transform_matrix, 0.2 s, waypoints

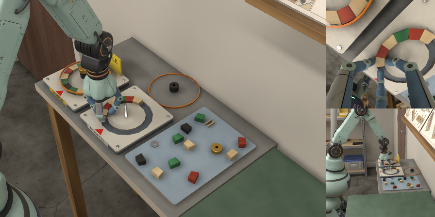R 375 137 34, 1 1 -100, 34 -94 0, 25, tips 0 -23 146, 19 11 146, -14 9 144. Base. Camera -82 -757 1002, 43 58 -69, 80 -60 -1
matrix: 0.939 0.344 0.012 0.375 0.344 -0.939 0.008 0.137 0.014 -0.003 -1.000 0.034; gripper: 0.025; thumb: 0.000 -0.023 0.146; index: 0.019 0.011 0.146; middle: -0.014 0.009 0.144
base: 0.000 0.000 0.000

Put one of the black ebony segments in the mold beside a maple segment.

matrix: 0.939 0.344 0.012 0.375 0.344 -0.939 0.008 0.137 0.014 -0.004 -1.000 0.040; gripper: 0.031; thumb: 0.000 -0.024 0.147; index: 0.021 0.012 0.147; middle: -0.020 0.012 0.146
